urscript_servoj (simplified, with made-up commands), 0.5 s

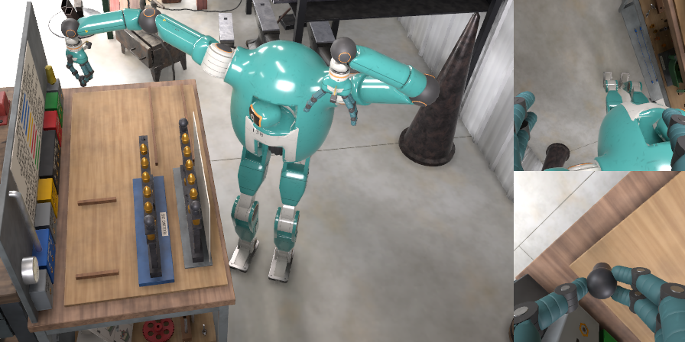R joints 119 137 -127 54 -79 83 38, 34 -814 956, -1 -1 -100, 18 98 -1, 20, tips 0 -18 144, 12 20 146, -12 19 145. L joints 132 80 -64 112 -42 113 -15, 276 207 1276, 0 0 -100, 0 -100 0, 126, tips 0 75 145, 12 -74 147, -12 -74 147. Torso joints 473. Base. Camera 1637 293 2446, -66 -15 -73, -28 96 6
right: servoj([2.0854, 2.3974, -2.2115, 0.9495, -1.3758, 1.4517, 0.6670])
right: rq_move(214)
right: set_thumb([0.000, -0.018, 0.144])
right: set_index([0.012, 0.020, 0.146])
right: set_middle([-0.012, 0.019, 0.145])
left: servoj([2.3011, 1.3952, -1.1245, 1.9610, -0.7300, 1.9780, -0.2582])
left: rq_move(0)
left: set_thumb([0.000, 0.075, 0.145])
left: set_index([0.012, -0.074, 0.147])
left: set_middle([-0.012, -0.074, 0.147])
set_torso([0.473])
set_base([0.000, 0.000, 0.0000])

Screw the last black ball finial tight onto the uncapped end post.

right: servoj([2.0339, 2.4182, -2.1293, 1.1730, -1.3446, 1.4632, 0.7278])
right: rq_move(243)
right: set_thumb([0.000, 0.022, 0.118])
right: set_index([0.012, -0.015, 0.128])
right: set_middle([-0.012, -0.014, 0.128])
